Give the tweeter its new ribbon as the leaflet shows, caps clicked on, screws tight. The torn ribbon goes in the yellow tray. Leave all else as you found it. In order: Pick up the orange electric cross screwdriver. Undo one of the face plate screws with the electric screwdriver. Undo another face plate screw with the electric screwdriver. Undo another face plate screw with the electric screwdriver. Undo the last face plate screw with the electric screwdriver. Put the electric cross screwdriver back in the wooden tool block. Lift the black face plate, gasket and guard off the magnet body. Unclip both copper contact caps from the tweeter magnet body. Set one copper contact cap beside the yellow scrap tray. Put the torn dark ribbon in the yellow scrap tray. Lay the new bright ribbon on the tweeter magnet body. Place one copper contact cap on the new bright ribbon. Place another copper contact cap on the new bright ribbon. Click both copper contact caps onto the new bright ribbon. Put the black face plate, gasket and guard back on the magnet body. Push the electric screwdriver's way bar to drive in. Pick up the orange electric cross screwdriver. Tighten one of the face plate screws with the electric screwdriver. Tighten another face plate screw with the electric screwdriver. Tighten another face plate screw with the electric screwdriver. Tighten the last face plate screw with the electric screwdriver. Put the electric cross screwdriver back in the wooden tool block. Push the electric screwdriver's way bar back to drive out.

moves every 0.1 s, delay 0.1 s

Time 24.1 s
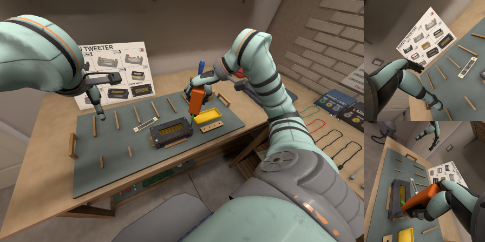C550 R522566332499600500403499524036t513514604i517563605m503563605e598570317 L448561313500600500552500414081t513510603i518411604m503410605e400518249

hold
hold
hold
hold
R501506500
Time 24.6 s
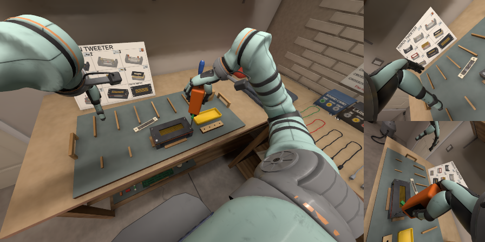C550 R522566332499600500403499524036t513514604i517563605m503563605e598570318 L448561313500600500552500414081t513510603i518411604m503410605e400518249

hold
hold
hold
hold
hold
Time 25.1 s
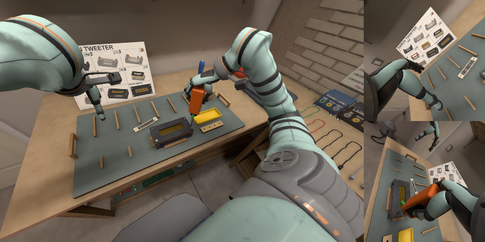C550 R522565332499600500403499524036t513514604i517563605m503563605e599570318 L448561313500600500552500414081t513510603i518411604m503410605e400518249

hold
hold
hold
hold
hold
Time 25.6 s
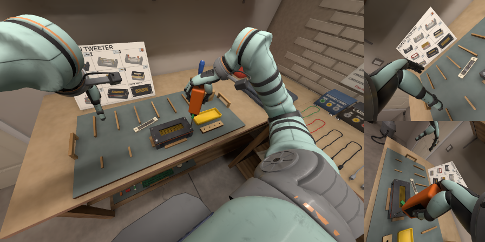C550 R522565332499600500403499524036t513514604i517563605m503563605e599570318 L448561313500600500552500414081t513510603i518411604m503410605e400518249

hold
hold
hold
hold
hold
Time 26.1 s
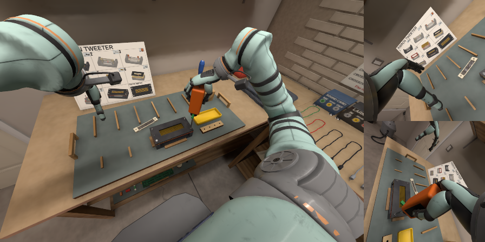C550 R522565332499600500403499524036t513514604i517563605m503563605e599570318 L448561313500600500552500414081t513510603i518411604m503410605e400518249

hold
hold
hold
hold
R500499500
